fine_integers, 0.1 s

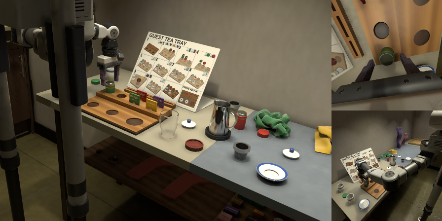R 688 292 87, 0 0 -100, -100 -1 0, 72. Base. Camera -327 -719 611, 75 51 -42, 59 -80 7
68765,29239,8702,-22308,22091,-70,7249,0,0,0

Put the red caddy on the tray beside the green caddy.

69649,25908,10313,-22744,21636,-77,7249,1,-1,0
